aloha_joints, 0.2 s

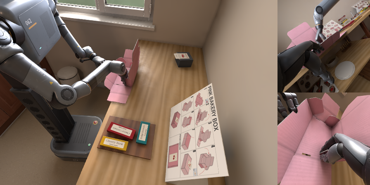R joints 38 18 -68 86 35 -52 7, 485 108 868, 0 -9 -100, 43 90 -8, 0, tips 14 36 123, 24 50 122, 6 51 124, -13 51 121. L joints -39 55 -33 112 28 24 -6, 305 237 851, 48 -32 -82, -69 44 -58, 96, tips 17 13 122, 29 -106 123, 6 -107 124, -18 -107 121. Torso joints 799. Base. Camera 587 -649 1605, 0 67 -74, 100 4 3
[-0.684, 0.964, -0.570, 1.951, 0.491, 0.421, -0.101, 1.00, 0.017, 0.013, 0.122, 0.029, -0.106, 0.123, 0.006, -0.107, 0.124, -0.018, -0.107, 0.121, 0.655, 0.310, -1.192, 1.502, 0.618, -0.899, 0.126, 0.00, 0.014, 0.036, 0.123, 0.024, 0.050, 0.122, 0.006, 0.051, 0.124, -0.013, 0.051, 0.121, 0.799, 0.000, 0.000, 0.000]

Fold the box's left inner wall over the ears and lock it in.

[-0.709, 0.973, -0.470, 2.082, 0.508, 0.196, -0.081, 1.00, 0.017, 0.012, 0.122, 0.029, -0.106, 0.123, 0.006, -0.108, 0.125, -0.018, -0.108, 0.121, 0.658, 0.299, -1.194, 1.454, 0.657, -0.888, 0.107, 0.00, 0.018, 0.051, 0.119, 0.024, 0.048, 0.122, 0.006, 0.047, 0.123, -0.013, 0.050, 0.121, 0.798, 0.000, 0.000, 0.000]
